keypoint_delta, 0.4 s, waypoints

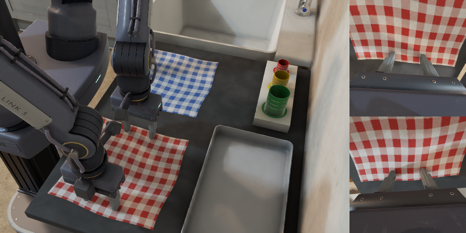R -158 657 368, 0 100 0, 94 0 -33, 58. L -89 657 564, 0 100 0, -94 0 33, 58. Base. Camera 676, 0 73 68, 100 0 0

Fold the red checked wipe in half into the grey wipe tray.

R500508501509500496490500503 L500508501509499496490499502 B500500500
